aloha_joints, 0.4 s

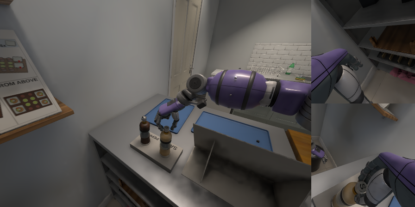R joints 114 42 -102 88 121 -56 -43, 510 -97 1100, 0 0 -100, 19 98 0, 31, tips 14 24 124, 24 69 125, 6 70 125, -10 40 66. L joints -7 5 -7 91 -22 -37 40, 303 199 655, 0 -1 -100, -96 -30 0, 96, tips 15 12 123, 21 -106 124, 4 -106 125, -13 -107 122. Torso joints 508. Base. Head -6 29. Camera 129 -9 1430, 87 -9 -48, -10 -100 0
[-0.120, 0.089, -0.121, 1.583, -0.385, -0.642, 0.703, 1.00, 0.015, 0.012, 0.123, 0.021, -0.106, 0.124, 0.004, -0.106, 0.125, -0.013, -0.107, 0.122, 1.989, 0.738, -1.772, 1.529, 2.118, -0.975, -0.758, 0.32, 0.014, 0.024, 0.124, 0.024, 0.069, 0.125, 0.006, 0.070, 0.125, -0.010, 0.040, 0.066, 0.508, 0.000, 0.000, 0.000, -0.099, 0.498]

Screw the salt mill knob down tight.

[-0.120, 0.090, -0.121, 1.586, -0.383, -0.642, 0.702, 1.00, 0.015, 0.012, 0.123, 0.021, -0.106, 0.124, 0.004, -0.106, 0.125, -0.013, -0.107, 0.122, 1.878, 0.416, -1.625, 0.968, 2.266, -1.652, -1.689, 0.32, 0.015, 0.024, 0.124, 0.024, 0.069, 0.125, 0.006, 0.070, 0.125, -0.010, 0.040, 0.065, 0.507, 0.000, 0.000, 0.000, -0.097, 0.496]
